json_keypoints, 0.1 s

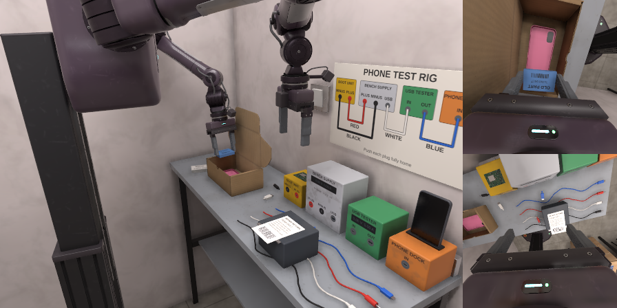R 460 -92 296, 0 0 -100, 0 -100 0, 110. L 387 342 119, 5 -21 -98, -97 -26 0, 67. Base. Camera 84 -809 546, 26 90 -35, 96 -29 -5
{"right": {"points": [460.5, -92.4, 416.0, 460.2, -27.2, 296.1, 460.1, -157.2, 295.8]}, "left": {"points": [381.0, 367.5, 236.5, 345.3, 330.7, 119.6, 429.7, 353.2, 119.3]}, "base": [0.0, 0.0, 0.000]}

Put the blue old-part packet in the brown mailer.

{"right": {"points": [460.0, -92.4, 415.8, 459.7, -27.1, 296.0, 459.6, -157.1, 295.6]}, "left": {"points": [389.9, 359.4, 233.2, 356.8, 325.3, 116.5, 432.5, 339.5, 116.2]}}
